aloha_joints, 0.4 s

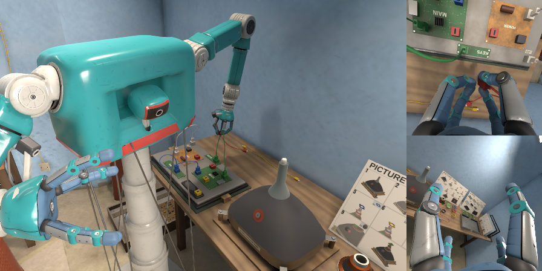R joints 8 47 20 115 112 -61 48, 440 -318 537, 53 84 -7, 85 -53 1, 126, tips 0 -73 123, 72 0 123, 0 72 123, -72 0 123. L joints -11 110 -82 122 -137 2 -93, -12 511 168, -7 -19 -98, -75 -63 18, 13, tips 0 20 124, 5 0 117, 0 -7 118, -20 0 124. Torso joints 593. Base. Camera 742 -454 801, -59 65 -47, 74 67 0
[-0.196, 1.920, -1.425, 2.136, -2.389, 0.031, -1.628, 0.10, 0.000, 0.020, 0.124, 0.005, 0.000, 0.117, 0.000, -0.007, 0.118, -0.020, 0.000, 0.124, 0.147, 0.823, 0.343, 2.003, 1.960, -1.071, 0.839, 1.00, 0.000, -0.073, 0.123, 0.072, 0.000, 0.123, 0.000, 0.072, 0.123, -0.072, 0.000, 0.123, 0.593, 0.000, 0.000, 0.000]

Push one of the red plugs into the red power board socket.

[-0.256, 1.723, -1.358, 2.290, -2.536, 0.564, -1.468, 0.00, 0.000, 0.003, 0.116, 0.000, 0.000, 0.114, 0.000, 0.000, 0.114, 0.003, -0.001, 0.112, 0.148, 0.824, 0.343, 2.003, 1.960, -1.071, 0.841, 1.00, 0.000, -0.073, 0.123, 0.072, 0.000, 0.123, 0.000, 0.072, 0.123, -0.072, 0.000, 0.123, 0.593, 0.000, 0.000, 0.000]
